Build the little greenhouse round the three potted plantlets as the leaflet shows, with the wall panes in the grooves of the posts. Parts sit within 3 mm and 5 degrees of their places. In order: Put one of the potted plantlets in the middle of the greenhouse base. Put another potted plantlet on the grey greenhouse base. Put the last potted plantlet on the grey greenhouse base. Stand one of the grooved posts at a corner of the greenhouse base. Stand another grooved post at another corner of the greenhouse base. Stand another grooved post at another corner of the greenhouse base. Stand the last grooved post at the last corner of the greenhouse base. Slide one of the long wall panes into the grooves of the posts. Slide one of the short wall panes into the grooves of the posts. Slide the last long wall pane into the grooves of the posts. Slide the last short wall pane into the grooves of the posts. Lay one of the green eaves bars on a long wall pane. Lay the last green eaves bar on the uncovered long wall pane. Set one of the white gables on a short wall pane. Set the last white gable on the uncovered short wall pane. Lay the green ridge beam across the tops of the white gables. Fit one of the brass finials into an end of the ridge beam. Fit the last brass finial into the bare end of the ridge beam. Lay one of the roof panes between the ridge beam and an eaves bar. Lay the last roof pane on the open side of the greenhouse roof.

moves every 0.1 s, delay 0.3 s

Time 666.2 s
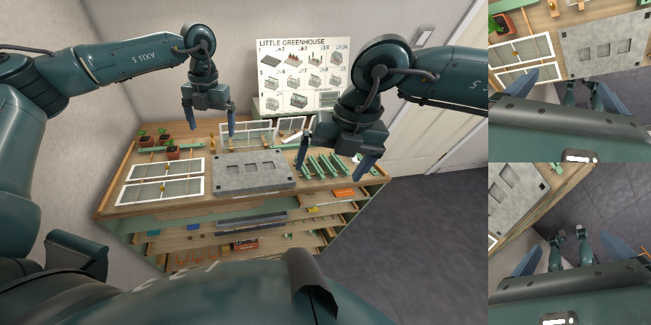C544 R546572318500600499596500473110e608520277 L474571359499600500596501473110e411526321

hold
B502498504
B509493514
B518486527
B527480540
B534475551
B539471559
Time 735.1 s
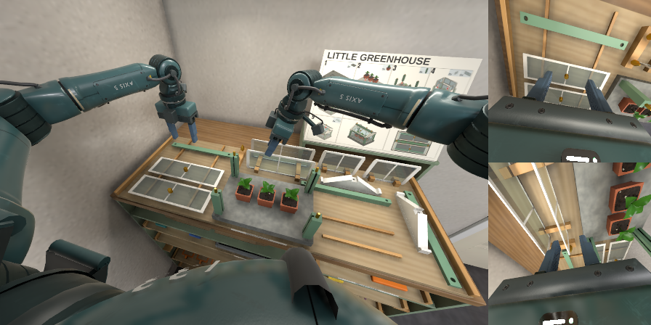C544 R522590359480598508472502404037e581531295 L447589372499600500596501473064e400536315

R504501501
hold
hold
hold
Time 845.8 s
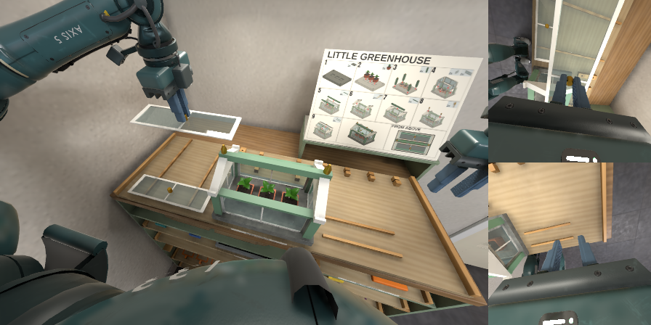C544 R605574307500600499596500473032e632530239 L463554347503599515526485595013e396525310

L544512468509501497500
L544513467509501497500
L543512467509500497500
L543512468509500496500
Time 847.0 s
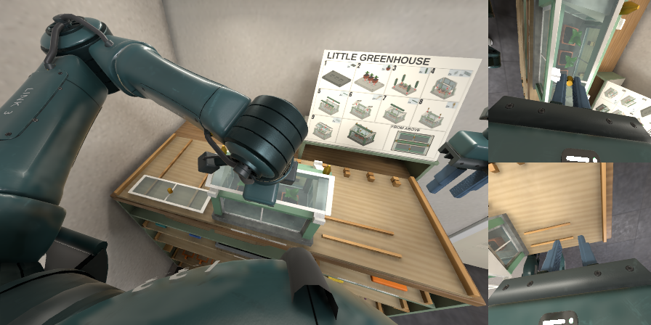C544 R605575307500600499596500473032e632530239 L511573314512587549524450583013e441517327

hold
hold
L501502503
L501504505
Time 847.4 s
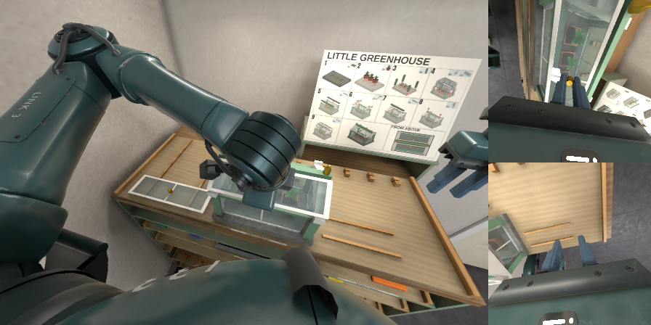C544 R605575307500600499596500473032e632530239 L511576314513586549524450583013e442519328

L501505505
L501505503
L501504502
L500503501
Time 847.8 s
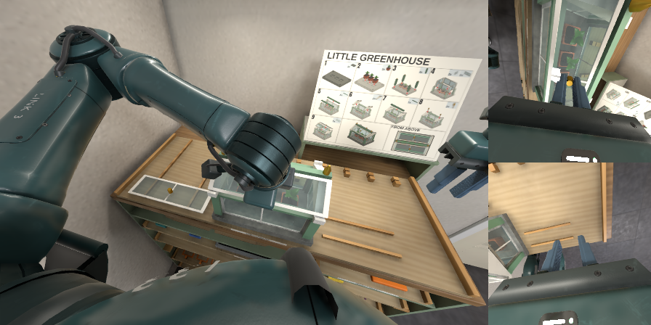C544 R605575307500600499596500473032e632530239 L512577315513586549524450583013e442520328

L500502500
L500502499499500500500
hold
hold
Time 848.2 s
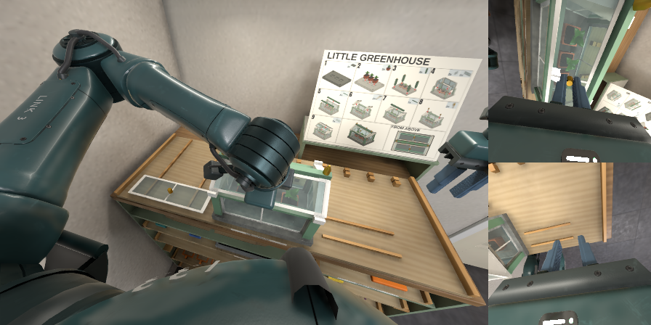C544 R605575307500600499596500473032e632530239 L512578316513586549524450583013e441521328

L500502500499500501517
hold
hold
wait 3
L500501500500500500500
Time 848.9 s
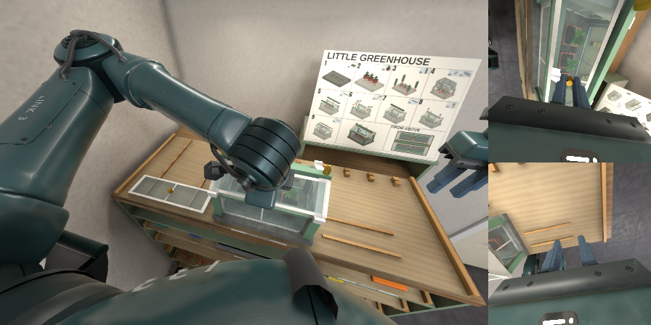C544 R605575307500600499596500473032e632530239 L512579316513587549524450583013e442521328

hold
hold
hold
Le500492498
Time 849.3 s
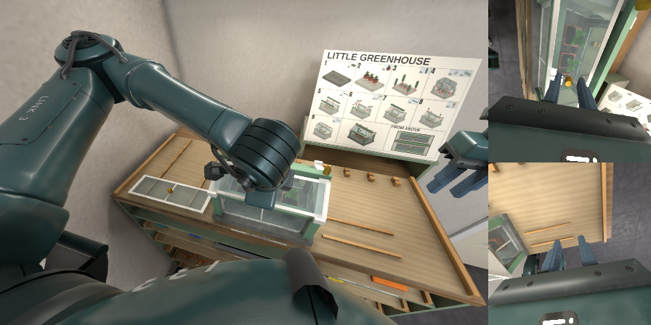C544 R605575307500600499596500473032e632530239 L512579316512587548524450583030e442521328

Le500480495
Le502471491
Le502468489
Le503469488
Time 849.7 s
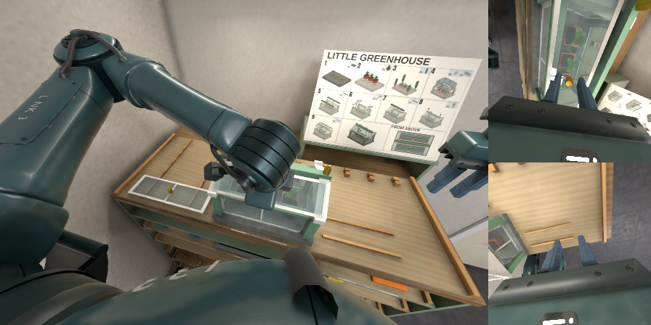C544 R605575307500600499596500473032e632530239 L512579316512587548524450583030e442520328

Le503473488
hold
hold
hold
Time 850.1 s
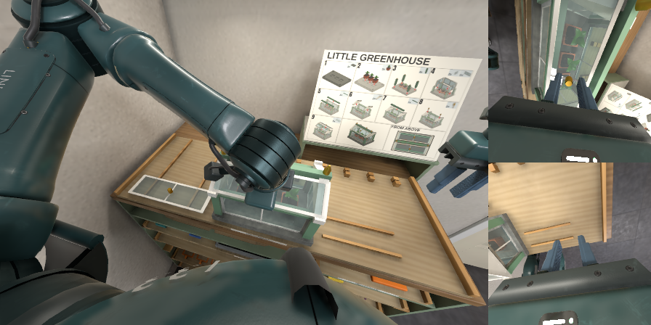C544 R605575307500600499596500473032e632530239 L512579316512587549524450583030e443507323

L498491495500500500504
L494483491499498501500e495487493
L483484496498492502500e488487492
L471490505496484503500
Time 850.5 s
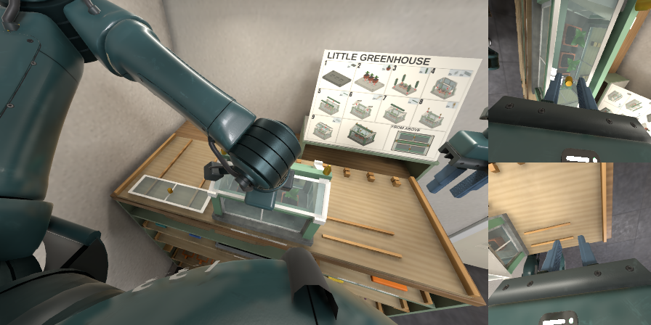C544 R605575307500600499596500473032e632530239 L512579316513587548524450583030e443503322

R500500501 L457495513492476504500
L446499518490469505500
L441503520489465505500e456509494
L441506520488464504500e454513492
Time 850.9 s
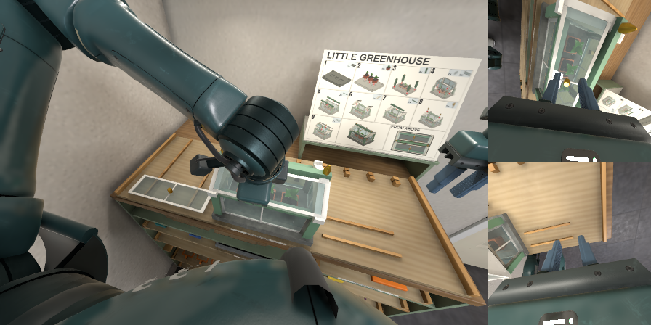C544 R605575307500600499596500473032e632530239 L505573315505588547515453587034e438499319

L443511519487465502500e454519490
L445517518487465501500
L448523518489466500500
L452528517490467498500
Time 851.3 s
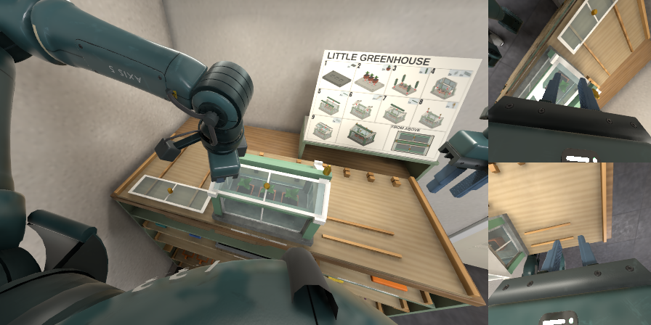C544 R605575307500600499596500473032e632530239 L481574322481594527472468591034e419504316

L454532516490468497500
L456534516491470496500
L460533516492472496500
L465530514494474495500
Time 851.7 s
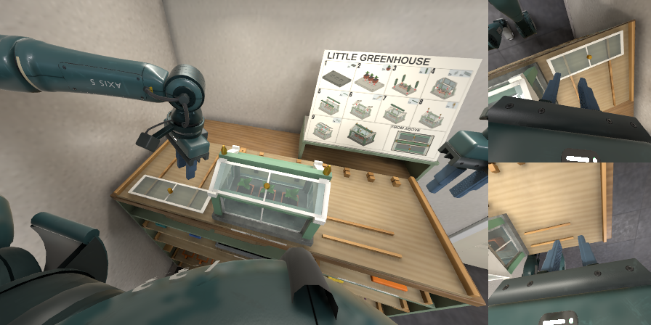C544 R605575307500600499596500473032e632530239 L458583329476597498430484570034e400515311

L476526510496482497500
L487522505498491498500
L496513502
L499504501501499500500
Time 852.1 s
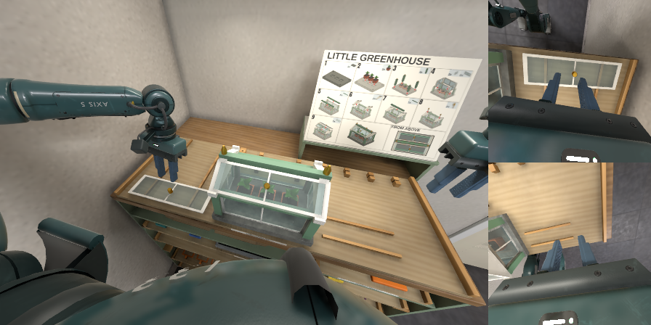C544 R605575307500600499596500473032e632530239 L440597335489597478406497535034e389527303

L500500500
hold
L501501500
L501507501500501500500
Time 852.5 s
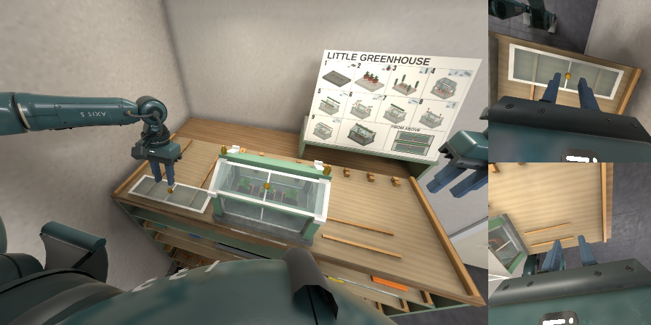C544 R605575307500600499596500473032e632530239 L437603337493597475404499527034e387529302

L501515500
L501520500
L500520500
L500518500
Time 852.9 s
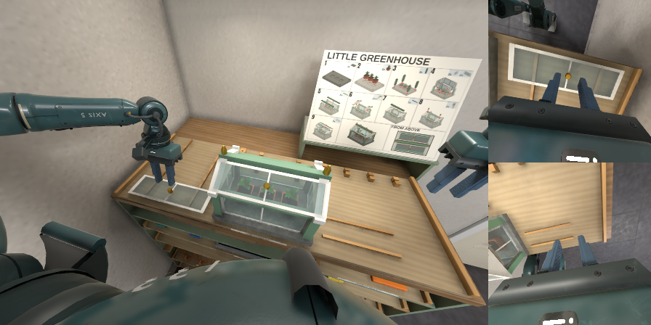C544 R605575307500600499596500473032e632530239 L437605337492597475404499527034e388530303

L500513500
L500507500
hold
hold
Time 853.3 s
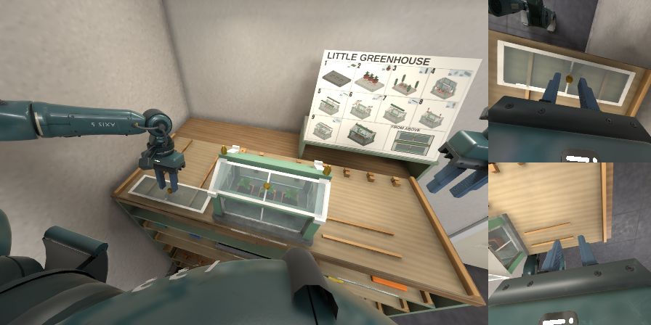C544 R605575307500600499596500473032e632530239 L437613337492597475404499527034e389532305

hold
L500500500500500500466
hold
hold
hold
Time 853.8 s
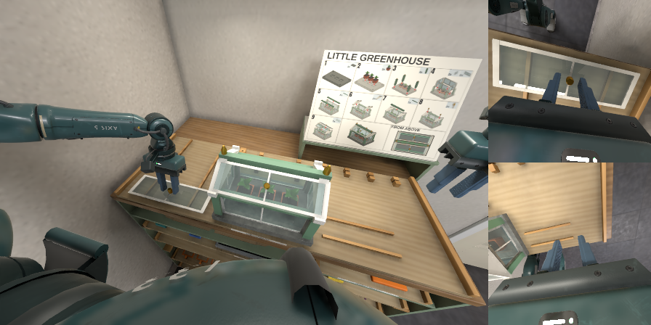C544 R605575307500600499596500473032e632530239 L437615337492597475404499527034e389533305

hold
hold
hold
hold
